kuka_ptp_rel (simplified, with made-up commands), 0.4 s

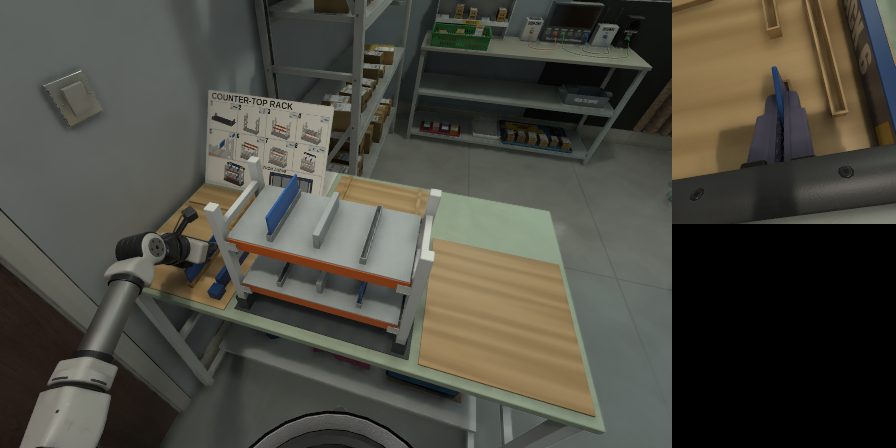R joints -86 64 85 88 99 51 25, 809 302 848, 67 -23 -71, -33 -94 -2, 3. Torso joints 673. Base. Head -2 45. Camera 252 -3 1468, 71 -3 -70, -4 -100 0

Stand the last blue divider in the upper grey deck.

PTP_REL {A1 -0.09, A2 3.33, A3 -2.13, A4 2.51, A5 -1.44, A6 2.60, A7 -3.06}
GRIP(0.0)
